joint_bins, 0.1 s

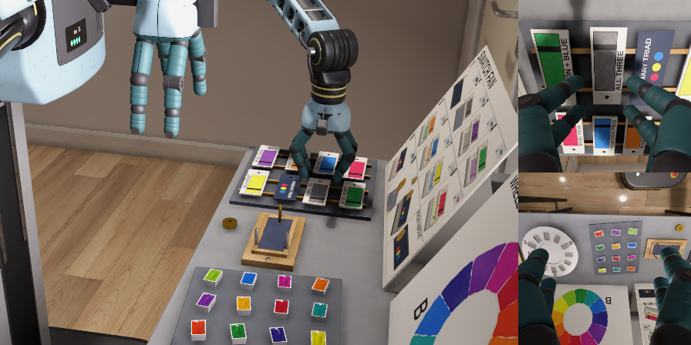R joints 137 79 -107 115 -69 112 129, 365 -348 320, 0 0 -100, 0 100 0, 112, tips 19 -66 131, 19 66 131, -19 66 131, -19 -66 131. L joints 93 18 -111 76 -82 71 -126, 523 71 54, -1 0 -100, -100 4 1, 43, tips 19 30 131, 19 -30 131, -19 -30 131, -19 30 131. Torso joints 637. Base. Camera 579 -1092 611, -13 89 -44, 99 16 3

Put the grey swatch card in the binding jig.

128 128 128 128 128 128 128 255 128 128 128 128 128 128 128 128 128 128 128 128 126 127 127 127 127 127 128 101 128 128 128 128 128 128 128 128 128 128 128 128 128 128 128 128
